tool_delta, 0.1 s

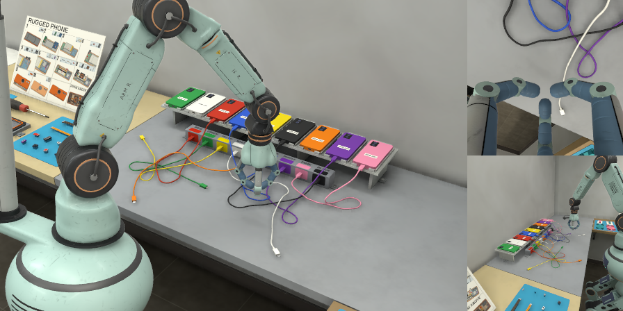R 58 924 1322, -3 100 -2, 86 2 -51, 16, tips 0 -16 132, 14 8 133, -14 8 133. Base. Camera 1019, 0 53 85, 100 0 0

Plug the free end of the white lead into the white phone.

R460537517499501530500t500500500i499499500m500500500 B500500500
